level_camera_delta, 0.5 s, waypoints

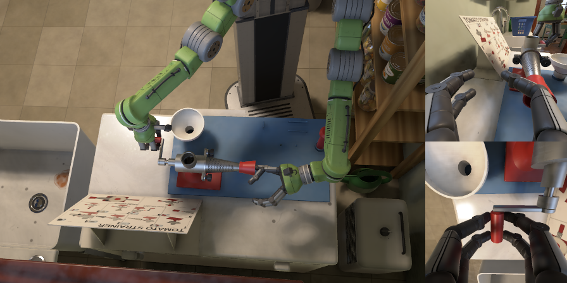R -335 1284 482, 0 100 3, -7 3 -100, 15, tips 18 -13 146, 18 18 147, -18 16 146, -18 -15 146. L 6 1268 299, -96 23 -17, -16 7 98, 42, tips 19 15 146, 18 -44 147, -18 -44 146, -18 74 147. Base. Camera 1424, -9 94 34, 99 10 0

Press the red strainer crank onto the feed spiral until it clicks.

R504500500500500500485t500516493i500475489m500471486r500526487 L494501501500500500501t500500500i500500500m500500500r500500500 B500500500
